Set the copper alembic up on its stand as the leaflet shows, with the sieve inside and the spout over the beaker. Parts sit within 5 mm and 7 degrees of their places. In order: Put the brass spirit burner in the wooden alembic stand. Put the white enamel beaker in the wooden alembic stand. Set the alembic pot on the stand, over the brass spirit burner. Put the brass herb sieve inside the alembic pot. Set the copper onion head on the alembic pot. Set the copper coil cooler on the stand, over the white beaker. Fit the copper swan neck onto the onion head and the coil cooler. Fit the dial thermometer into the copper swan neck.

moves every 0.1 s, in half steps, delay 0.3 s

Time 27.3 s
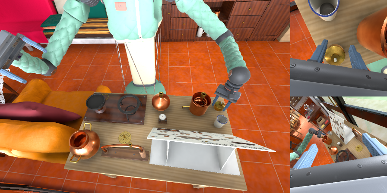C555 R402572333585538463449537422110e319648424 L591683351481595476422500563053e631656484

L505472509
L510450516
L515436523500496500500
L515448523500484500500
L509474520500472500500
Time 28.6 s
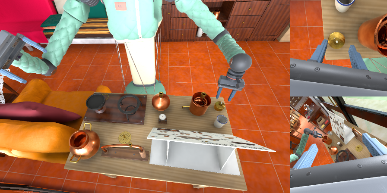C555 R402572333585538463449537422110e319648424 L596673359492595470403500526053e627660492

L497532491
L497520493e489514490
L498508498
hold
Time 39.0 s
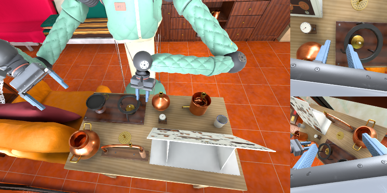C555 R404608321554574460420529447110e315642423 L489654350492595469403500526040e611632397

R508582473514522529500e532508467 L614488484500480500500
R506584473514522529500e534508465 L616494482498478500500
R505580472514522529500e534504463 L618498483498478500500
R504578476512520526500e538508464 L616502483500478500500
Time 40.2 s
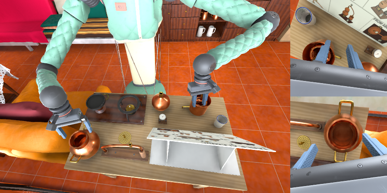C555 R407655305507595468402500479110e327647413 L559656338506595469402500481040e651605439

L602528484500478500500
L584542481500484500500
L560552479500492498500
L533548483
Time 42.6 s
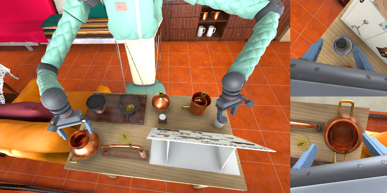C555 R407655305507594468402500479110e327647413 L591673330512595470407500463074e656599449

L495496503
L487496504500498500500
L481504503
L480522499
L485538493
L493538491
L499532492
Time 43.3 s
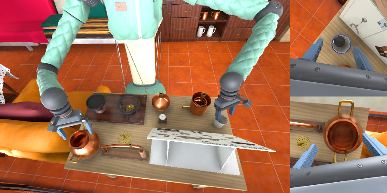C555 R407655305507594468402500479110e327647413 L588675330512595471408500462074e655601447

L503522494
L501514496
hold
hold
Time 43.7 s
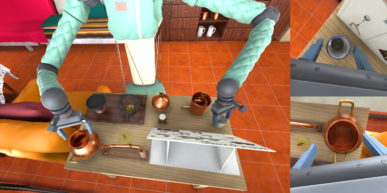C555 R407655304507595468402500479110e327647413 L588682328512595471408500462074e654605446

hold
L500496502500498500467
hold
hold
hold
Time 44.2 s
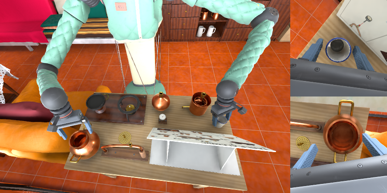C555 R407655305507594468402500479110e327647413 L588683328512595471408500461072e653606445

hold
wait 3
R488502496 L498484502
R481510491 L498466502498502500500
R484528487 L498438502
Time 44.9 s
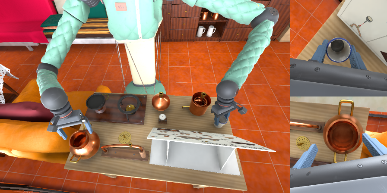C555 R407655305507594468402500479110e327647413 L588683328512595471408500461050e653606445

R494540487500500500500 L499414504500504500500
R500540488 L497394504500506500500e507464493
R501526492 L491386503500506500500
R501512496 L471392514500506500500
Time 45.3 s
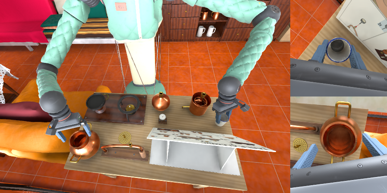C555 R405661302507595468402500479110e327648414 L588673328512595470407500463050e655602446

L447402526500506500500
L425426536500506500500
L410442542500506500500
L401464547502508500500
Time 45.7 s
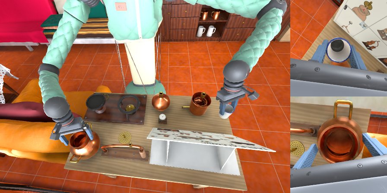C555 R405665300507595468402500479110e328649414 L583652330511595469406500467050e656595446

L397474548502508500500
L395484550500508500500
L392490551500506500500
L395494550500506500500e458546436
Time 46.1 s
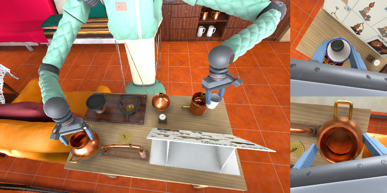C555 R405665300507595468402500479110e328649414 L563643339509595469404500472050e653599439

L395494550500506500500
L397492550500506500500
L392494553500506500500
L392494551500506500500
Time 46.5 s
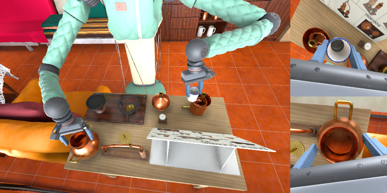C555 R405665300507595468402500479110e328649414 L539642350508595468403500476050e646608428

L395494550500506500500e430548422
L395492550502506500500e430514409
L395494550502506500500e435476400
L393494549500506500500e431454391
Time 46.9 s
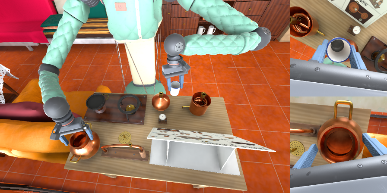C555 R405665300507595468402500479110e328649414 L518641361506595468402500481050e633619413

L392496551500506500500e423444388
L393498545502508500500e414440391
L392502543502508500500e405430389
L392508539502508502500e395432400
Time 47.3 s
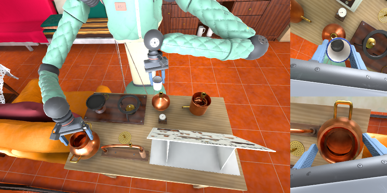C555 R405665300507595468402500479110e328648414 L496641370505594468401501485050e619612392

L391512537500506502500e389458411
L392516531500506500500e379470421
L392520527500506500500e377486433
L391526521500506500500e377510449
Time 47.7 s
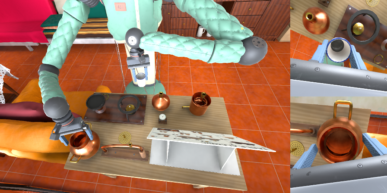C555 R405665300507595468402500479110e328648414 L476643377504595468401500489050e597599371

L392532519502506502500e381506458
R502496502 L394536513e387488461
L398540506500506502500e393496470
L398544504500506500500e400522482
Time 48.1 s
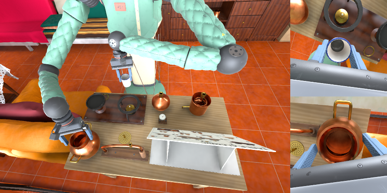C555 R405665300507595468402500479110e328649414 L454649381503595468400501493050e570599358

L400544502500506502500e404534492
L396546501500506502500e401534496
L403546500500506502500
L419554501500506502500
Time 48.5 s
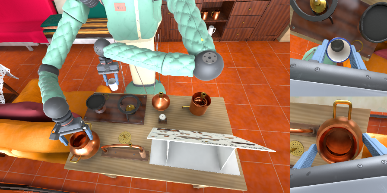C555 R405665300507595468402500479110e328649414 L430659382502595468400501497050e547600353

L443560501500506502500
L473552502
L494536501
L504516501
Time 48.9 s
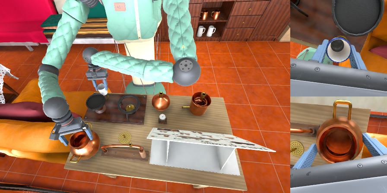C555 R405665300507595468402500479110e328649414 L415670381500595468400500501050e532607354

hold
hold
hold
hold
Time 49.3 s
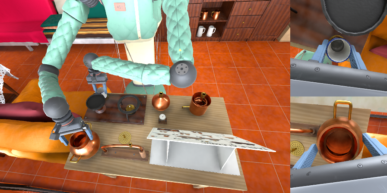C555 R405665300507595468402500479110e328649414 L414675381499595468400500502050e531610355

hold
R506494503 L506498503
hold
hold
hold
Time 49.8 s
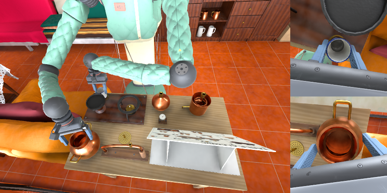C555 R405665300507595468402500479110e328649414 L414675381499595468400500502050e531610355

hold
L502500500
L500504500
L500508500
L500510502
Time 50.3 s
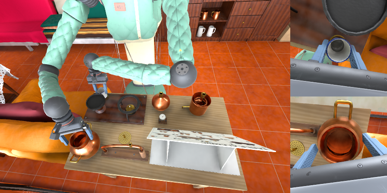C555 R405665301507595468402500479110e328649414 L414676381499595468400500502050e531611355

L502510502498500500500
L502508502
L502504500
hold
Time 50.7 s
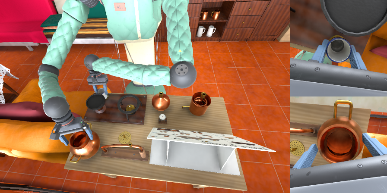C555 R405665301507595468402500479110e328649414 L414678381499595468400500501050e531612356

hold
R502498500500500500470 L502498502500500500522
hold
hold
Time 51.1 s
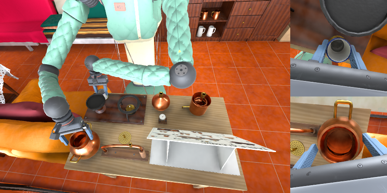C555 R405665301507595468402500479110e328649414 L414679381500595468400500501050e531612356

hold
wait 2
L502486502
L502468502e499482494
L502440502e500464488
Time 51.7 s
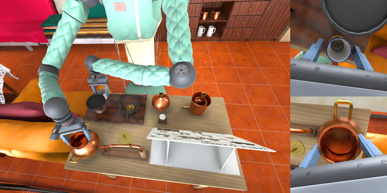C555 R405665300507595468402500479089e328649414 L414679381500595468400500501072e531612356

L508420499e506458487
L538424490
L572442479
L600460470
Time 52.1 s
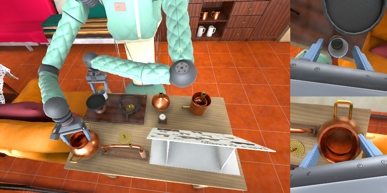C555 R405665300507595468402500479089e328649414 L415666381500595467400500502072e531606354

R504494503 L606474469
R502482502 L611480465e627470515
R503466505 L609480467e624466520
R510438512 L609478467500502498500
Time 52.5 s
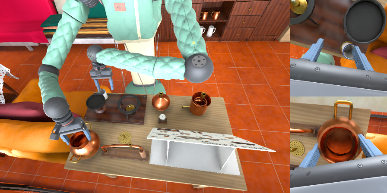C555 R405665300507595468402500479089e328649414 L435659375499595468400500502072e551600354

R523416522e514488474 L606480469
R540406539 L609480467
R560408554e510474463 L611480465
R570424566e496458461 L609480467502500500500
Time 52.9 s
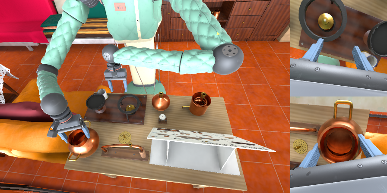C555 R407655302507595468402500479089e328646411 L454656368500595468400500503072e576593359

R574432569e485436457 L609480467e616468561
R577446573e485430457 L607480467e609468566
R582452578e491430454 L611480465e608468572
R584464583e505444454 L611482467e603474578
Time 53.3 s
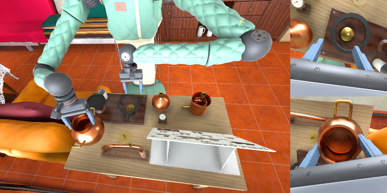C555 R422638316507595468402500479089e327639405 L479652360499595469400500503072e601587370

R584470583e514448452 L608480469e595476578
R587476585500500500500e521444447 L609478465e590476584
R586480583e529448446 L605480466e578478582
R588482583e534438441 L601482468e568480578
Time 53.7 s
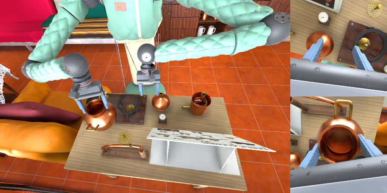C555 R439632332507594468402500479089e327626396 L501648353499595469400500503072e623580386

R586486583500500500500e539430437 L590482472e556484568
R570504570e540458452 L564486480
R552522553e537500474 L538490490
R527532531e523522494 L515494496
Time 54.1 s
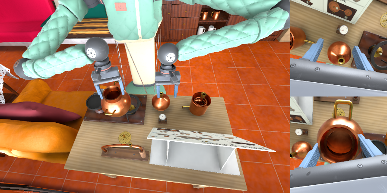C555 R455630346506594468402500480089e333613384 L519645347499595469400500503072e638576403

R508528513e512518502
R497516504e501512504 L496498501
Re502504500
hold
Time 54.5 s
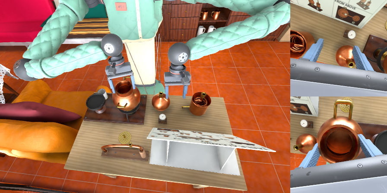C555 R462636353506595468402500480089e337615382 L525644345499595469400500503072e641575408

hold
hold
hold
R493496503 L493498503
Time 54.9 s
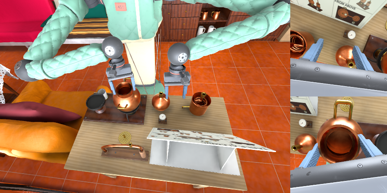C555 R462637353506595468402500480089e337615382 L525644345499595469400500503072e641575408

hold
hold
L498496502
hold
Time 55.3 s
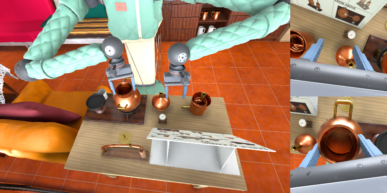C555 R461637353506595468402500480089e337615382 L524645345499595469400500503072e641575407

hold
R499498504
R499504506
R499506506
R497506504
R498506502
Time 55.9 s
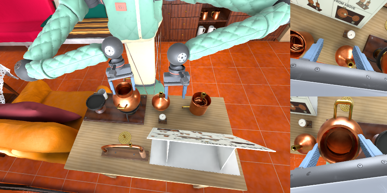C555 R462638353506595468402500480089e337616382 L524645345499595469400500503072e641575407

R500508502
R500506502
R497504504
R497500504500500498500
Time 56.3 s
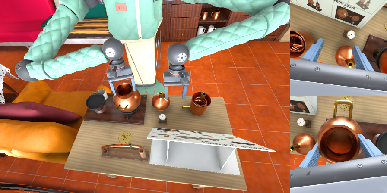C555 R462640354506595468402500480089e337617383 L524645345499595469400500503072e641575407

hold
hold
R498494502
hold
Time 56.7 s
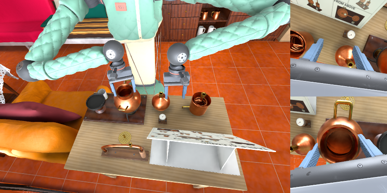C555 R462642354507595468402500480089e336618384 L524645345499595469400500503072e641575407

hold
hold
hold
R497498504500500500521
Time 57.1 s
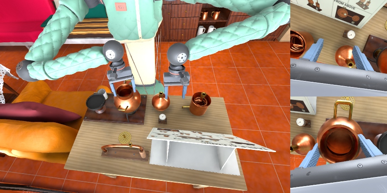C555 R462642353507595468402500480089e336618384 L524645345499595469400500503072e641575407

hold
hold
R500498502
hold
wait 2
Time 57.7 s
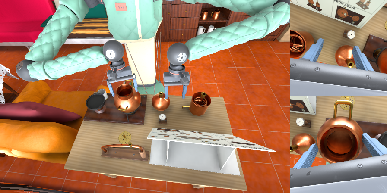C555 R462642354507595468402500480110e336618384 L524645345499595469400500503072e641575407

hold
R498486502
R498472502
R498446502502506500500e507466479
R496432499504512501500e509432467
R494448477508522501500e505426466
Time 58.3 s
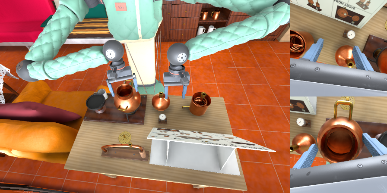C555 R462638354507595468402500480110e337617383 L524645345499595469400500503072e641575407

R488484451512530500500e504436476
R483518430516534499500e504472488
R481536418516534499500e511500494
R481550416514536498500
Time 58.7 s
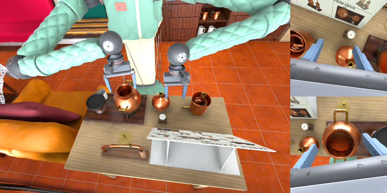C555 R460631347501597474400501497110e337603377 L524645345499595469400500503072e641575407

R485552420512536500500
R486560427512536498500
R489568433513534496500
R489578442513534494500
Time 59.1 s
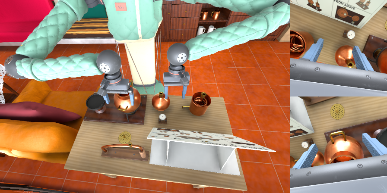C555 R457640331497599484402500519110e340605376 L524645345499595469400500503072e641575407

R490584448513534494500
R491588458511532494500
R493586468509528495500
R495584479507518497500
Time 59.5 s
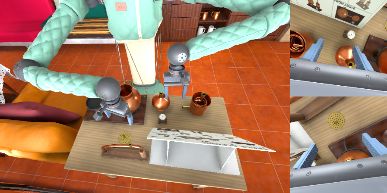C555 R456656318498600495409500543110e344613377 L524645345499595469400500503072e641575407

R498578489
R498560498
R498538502498500500500
R498514502
